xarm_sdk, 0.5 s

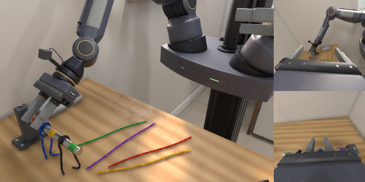R 748 -122 950, 84 9 -53, 11 -99 0, 32. L 404 202 1186, 29 -95 -7, -87 -23 -44, 110. Camera 882 381 1313, -60 -61 -52, -71 70 0
right.set_servo_cartesian([747.9, -122.2, 950.1, -179.9, -57.9, 6.2])
right.set_gripper_position(246)
left.set_servo_cartesian([403.8, 201.8, 1186.2, -99.1, -63.8, -155.0])
left.set_gripper_position(850)

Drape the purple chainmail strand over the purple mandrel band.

right.set_servo_cartesian([685.2, -105.2, 968.6, -180.7, -56.5, 7.9])
